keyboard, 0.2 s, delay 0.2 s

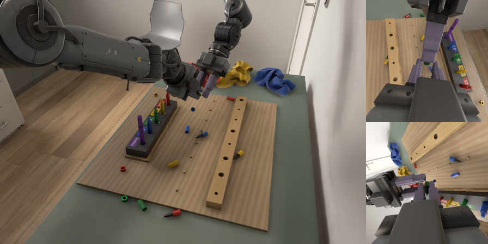R 34 441 764, 42 71 56, -43 70 -57, 14. L 50 453 787, -43 70 -57, -79 0 61, 28. Base. Camera 1426, -1 59 81, 100 1 0

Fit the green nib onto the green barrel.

R> a10 r10 s7 k5 q6 l4 x14 L> d11 f1 w15 i1 l1
